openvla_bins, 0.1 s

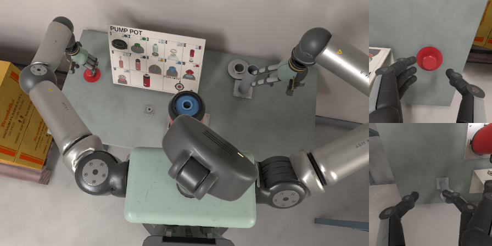R 350 -137 978, 0 30 95, -98 -18 5, 49, tips 0 -34 145, 23 102 129, 0 32 147, -23 103 129. L -467 -263 1274, 0 29 96, -98 -17 5, 61, tips 0 42 145, 23 -37 147, 0 -37 147, -23 -37 147. Base. Camera 1225, 0 -30 -95

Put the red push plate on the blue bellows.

132 128 128 128 128 128 99 128 128 128 128 128 128 128 128 128 128 128 128 127 129 132 128 128 128 114 128 128 128 128 130 128 128 130 128 128 130 128 128 128 128
